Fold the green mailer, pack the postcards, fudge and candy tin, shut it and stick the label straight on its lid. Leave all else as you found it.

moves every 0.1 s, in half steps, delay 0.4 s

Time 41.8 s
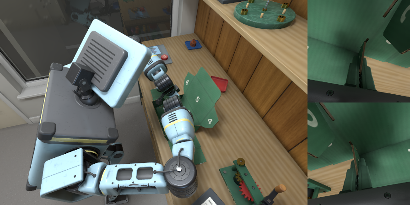C550 R539695362544589495499507600002e513636288 L526694413536590526454493588002e467636465

R493440468517440509500 L478440525482560501500
R502438462518436513500 L484438534477564504500
R514454462518436517500 L496454540475564506500
R528476464520436517500 L507476546473564504500
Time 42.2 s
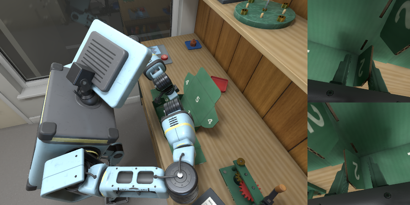C550 R539695361542591503487503599041e513637283 L525694413539590518464497593038e464637469

R536492467524436516500 L515492547471564502500
R537498470524438514500 L519500546471562502500
R538504476522436512500 L522504540474562500500
R541510484520434511500 L527510535476566498500
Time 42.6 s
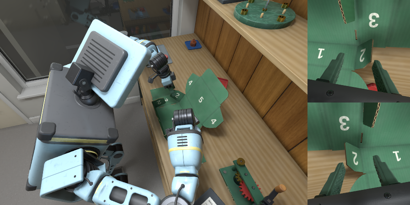C550 R539683353526591531445487583055e507638262 L522682420537592485508512599056e449639484

R542518492519434507500 L530518527480568497500
R539524494518434501500 L531526523483566491500
R537534496518438489500 L529536519489562482500
R532550503520442475500 L530550513495558469500
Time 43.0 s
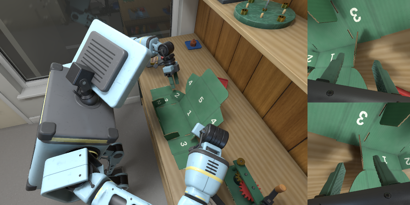C550 R547682347496585552417468546055e506647256 L525681429521585452550532580056e445647488

R523550506519456471500 L523550508497544467500
R512528504511478482500 L512528504499522480500
hold
hold
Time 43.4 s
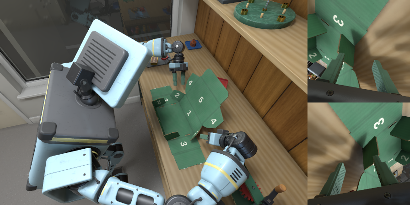C550 R555687345469577555407464498055e511654269 L532686434499577437583536542056e456654479

hold
R489502504496500514500 L491504491496498514500
R478504509491498529500 L483506481490498527500
R473506514490498535500 L481508477487498532500
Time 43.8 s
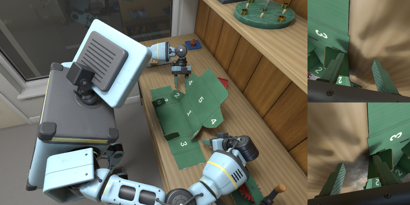C550 R558694346468577556406478476055e512658273 L535692435498577436595523523056e459658476

R475506518493500533500 L486508475487498532500
R478508521493500531500 L492508472487498530500
R484510526494500527500 L497510467490498527500
R481508529497502520500 L497508465491498519500
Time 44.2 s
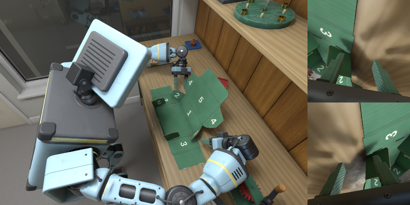C550 R556694347460575553408468476055e513658277 L533693433491574433592532524056e461658474

R475504528500502510500 L494504465492496509500
R475500528505504505500e499508484 L494500461493496503500e492506513
R477502533508506503500e499508480 L496502461496496499500
R479504533511506498500 L498504463497496493500
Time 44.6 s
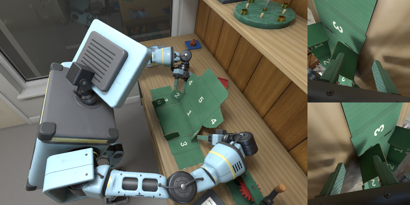C550 R551696351443566549419446479055e514659288 L531695427477564427582554521056e467661467

R483502532513506492500 L499502465496496487500
R483502530514508490500 L499502465496496485500
R485500528514508490500 L501502468496496485500
R489500518509504493500 L501500480498496489500
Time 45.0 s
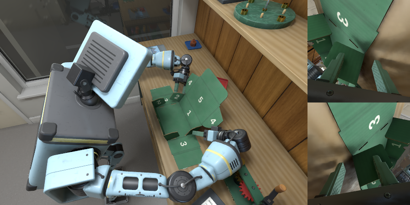C550 R546696358441561553421442479055e514662287 L530696419476559423579558521056e466663467

hold
hold
hold
R507504507503500482460 L508504503505502485460
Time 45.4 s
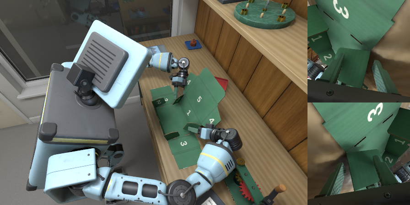C550 R542697364448559561417449478055e513664281 L530696412484559421584551521056e463665471

R514506514507500467460 L515506506509502469460
R512504512510500465460 L517506505510500465460
R509504508509500469462 L512506500509500467461
R508504503507500471500 L508504499509500471500
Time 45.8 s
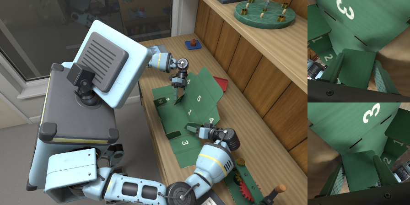C550 R542697365449559562416451478055e513665280 L530696411486559421584549522056e462665472

R504502503506500477500 L504502501506500477500
R500502502504502486500 L502500500504498486500
R500502502501502494500 L502500500
hold
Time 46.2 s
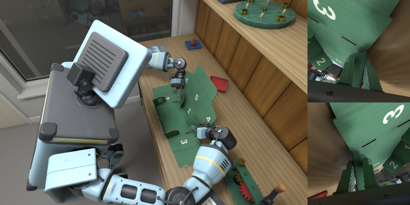C550 R545698367464565566407473476009e512665275 L533697412500566425593527524011e459665475

hold
R496500497500502500540 L498500502500496500540
R493498491498502502540 L491496505500496502540
R496488477495500507540 L487486516502498511540
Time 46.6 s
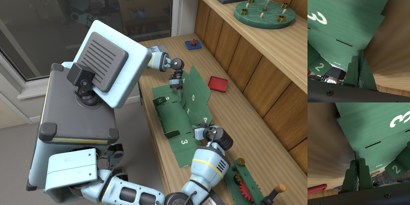C550 R545698368471567568404485475005e511665272 L533697412507567427596515523006e456665478

R503478466490500513533 L487478528503500517527
R513476459490500515500 L492476539501500516500
R517478456492500511500 L494478548500500512500
R522478453495498505500 L495478554503500507500
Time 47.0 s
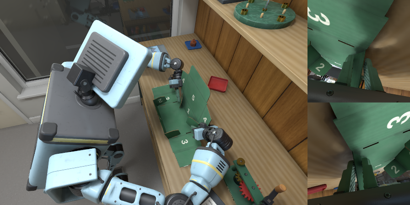C550 R544698367471567568404484475021e511665271 L532697413507567426596515524028e455665478

R523476447494498497500 L493476558506502501500
R516470438493494479500 L484470562516508486500
R509466431490488462500 L475466565527514472500
R498468435489478454500e480462446 L467468557530522466500e452464537
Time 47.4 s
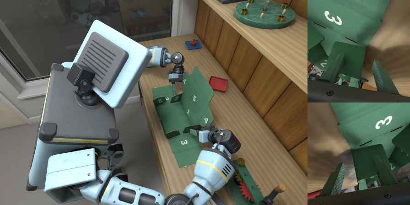C550 R546693359465569564406474476054e511662270 L530692421500569427594525524055e456662479

R491476444489466456500e482468459 L464476545530532466500
R484488459490456464500e489478478 L467486529528544474500
R478496470486448471500 L467496515526554480500
R477502476486442473500 L468500507525558484500
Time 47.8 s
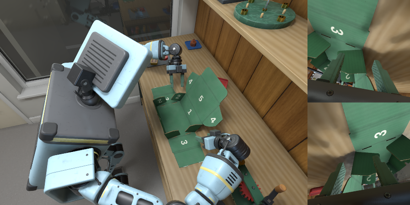C550 R550687346472576558405486473054e509657263 L527686434503577436597514521055e450657484

R475502480486440475500 L467502505525560486500
R475502480483440477500 L469502503524560488500
R475506480483440477500 L469506505524560488500
R479510482486440475500 L473510506525560486500
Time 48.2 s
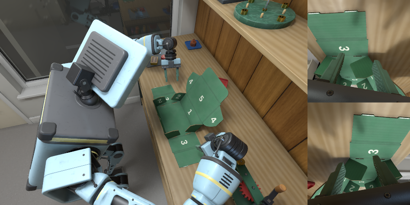C550 R547684336480587544417509445054e506651257 L520683441503587451599491491055e445651487

R480514483486440475500 L475514506525560486500
R482520483486440475500 L477520506524560488500
R486526486485440477500e500494500 L481524507524562488500
R490532488483440477500 L483532505525562486500
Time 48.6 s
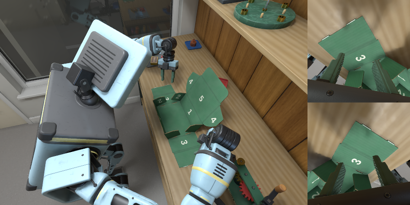C550 R541684331480595525452513413054e507649258 L513684442495595469584487447055e446650487

R491532491485444477500 L487534504522556487500e493500505
R495522493492464487500 L491522503513534492500
R499508496 L498506502505512497500
hold
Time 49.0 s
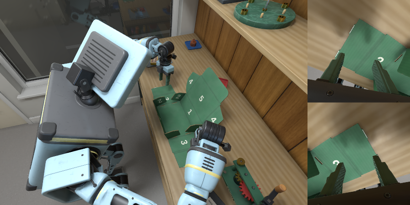C550 R538689328490599508497508400054e506649258 L508688443495599489550493414055e445650487

hold
R500508490500500500460 L496508514500500502460
R500516478500500500460 L492514527500500500460
R500520472500502500460 L491518533500500500460
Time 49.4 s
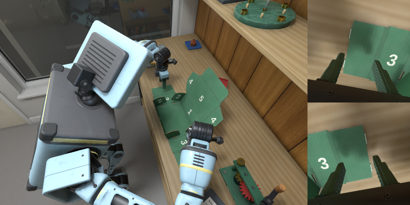C550 R536693326500600500525500403054e506650257 L506692444500600501524500403055e444650488

R502520472500502500461 L491520531500500500467
R504526472 L493526529
R506530475 L494530527
R505534485 L495534517
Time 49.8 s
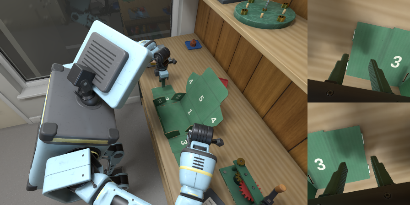C550 R536695324500600500525500403039e505651255 L505694447500600500524500403033e442651489

R501534494e495506493 L499536506
R499524504 L501524496
R498508510 L504506490
R496502512 L504502486
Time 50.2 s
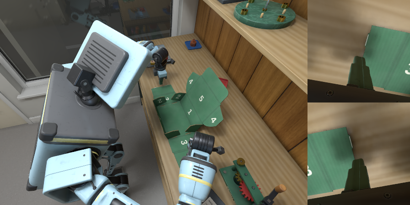C550 R537700318500600500524500403000e502653250 L504699453500600500524500403000e437653492

R496502512 L504502486
R498500510
L501500492
R499494508 L501494492
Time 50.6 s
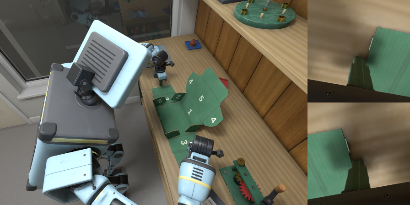C550 R537705318500600500524500403000e502654250 L504704454500600501524501403000e437655492

R499486508 L501486492
R496478510 L504478490
R496472512 L502472488
R495466515 L505466483
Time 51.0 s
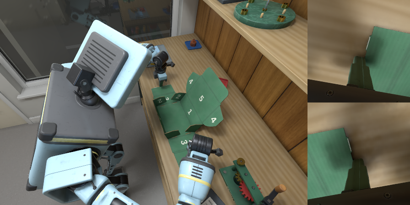C550 R537705319500600499524499403000e503654251 L504704453500600501525501403000e438655492

R495464521 L506464477
R491462529 L507462469
R490464537 L510464463
R489470543 L511470455496502499500
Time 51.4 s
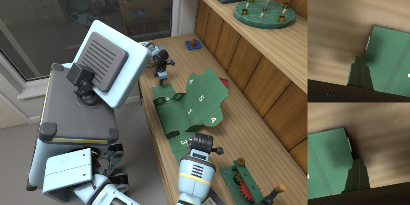C550 R537701319500600499524499403000e503653251 L504700452500600502525502403000e438653491

R488480547 L512478451
R486490550 L512490449
R486496550 L514496452e529492480
R488498549 L513496456e527488480
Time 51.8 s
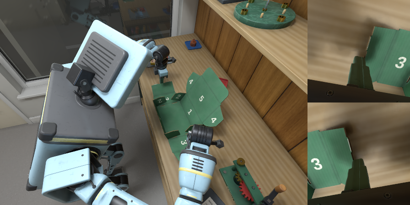C550 R536693324500600499524499403000e505649255 L505692448500600502525502403000e442650489

R490502539 L510498463e523494483
R497504504 L500500498
R507506467e488500472 L490502535
R515504446e481498456 L485502556
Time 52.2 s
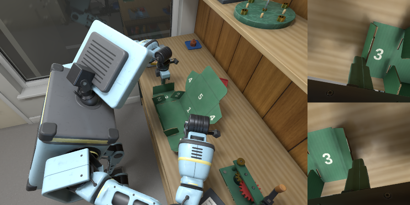C550 R534689333500600499524499403000e508648262 L507688438500600501524501403000e448649485

R515508442 L484508560
R513518443 L487518557
R512524451 L488524549
R509516471 L493516529
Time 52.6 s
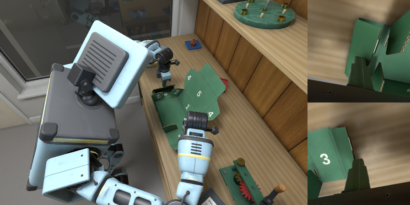C550 R533689334500600500524500403000e509648262 L508688438500600500524500403000e448648485

L498506510
hold
L500500500
R499494504500504500540
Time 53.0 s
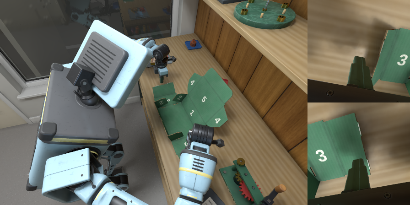C550 R536692322500600500524500403000e504649253 L505691450500600500524500403000e440650490

R501470520500526500540
R504444537502552502540
R504436549503562505540
R502446549503562505540e519468546
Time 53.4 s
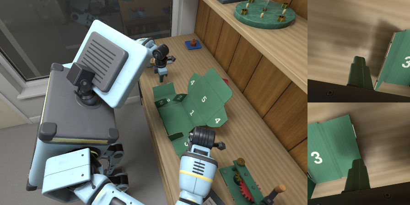C550 R537693321500600500524500403000e504650252 L504692451500600500524500403000e439650491

R498458548504562503540e514468539
R497470546504560503540
R495486546504558503529
R492496547504556503500
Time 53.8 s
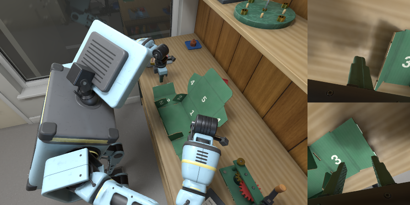C550 R537682329498600502488501401056e507646259 L504692451500600500524500403000e439650491

R492502547504556503500
R492504547504556503500
R490506547504556501500
R490506547504554501500
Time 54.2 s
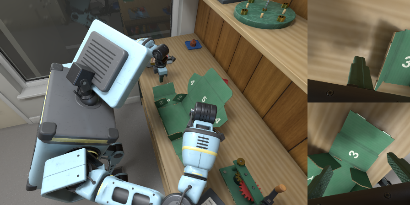C550 R536677339498600505446503416107e510641267 L504692451500600500524500403000e439650491

R491506543504550501500
R494510538504546503500
R496518526504532501500
R498524514502516500500
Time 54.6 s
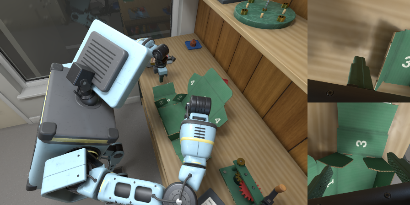C550 R535677349499600507417504445107e512640273 L504692451500600500524500403000e439650491

R499528504
R500528502e500504498
R500520500500500500500e499502494
hold
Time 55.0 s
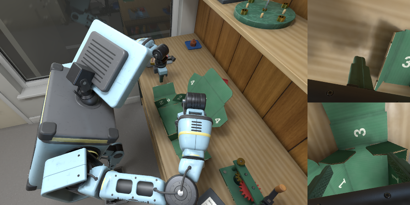C550 R533680356501600509404504471107e513641278 L504692451500600500524500403000e439650491

hold
hold
R496512497500500500460 L502504490494498499500
R490518496498500502460 L505508481486496496500
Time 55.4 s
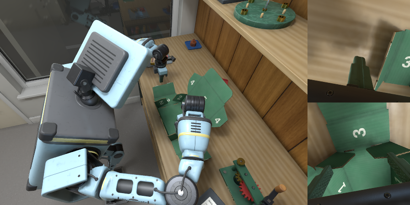C550 R533684357501600510404503472107e513642278 L504692451500600500524500403000e439650491

R486524496498500502460 L506510475485496495500
R488528496 L506510473483496495500
R494534499501500494500 L509512467481496495500
R500536500502500486460 L512510463479498493500
R500532500502500488469 L513502459478498488500
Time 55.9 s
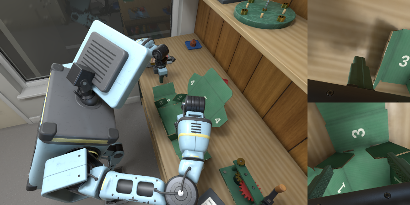C550 R533684356499600509404502472106e513642278 L505693449501600496525495403000e439651491

L512492461478498484500
L506492475488498488500
hold
L502500498
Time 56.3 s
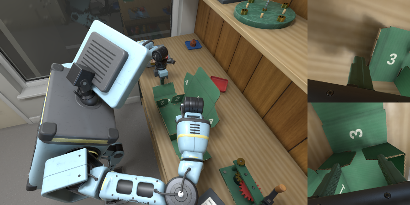C550 R532686356501599510404504472063e513643277 L506695442506598482527481406000e438654491

hold
L502500498496500499540
L503502494485498490540
L506502491473494479540
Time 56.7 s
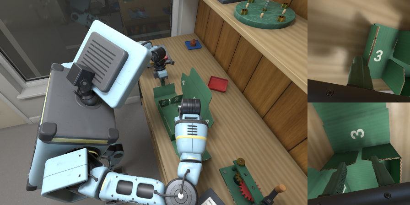C550 R532687356504599511404507473048e513644276 L508694437514595472526470408000e436656492

L506502489467492477536
L508500485465492476500
L515496470464492474500e453514513
L519494458464490474500
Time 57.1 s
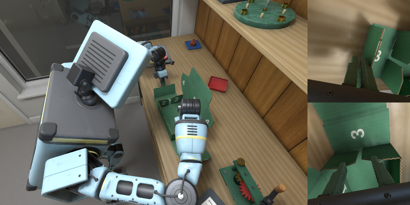C550 R532687356504599511404507473048e513644276 L508694436517593468526465410015e434657493

L522492451467488477500
L520490449475486480500
L520484453487486482500
L517478456496486485500
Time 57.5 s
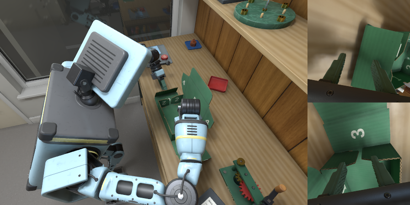C550 R532687356505599511404507473048e513644276 L510694432535578448522439424050e423661497

L517474458502486488500
L517474458506486491500
L517482456509488493500
L517490458511492496500
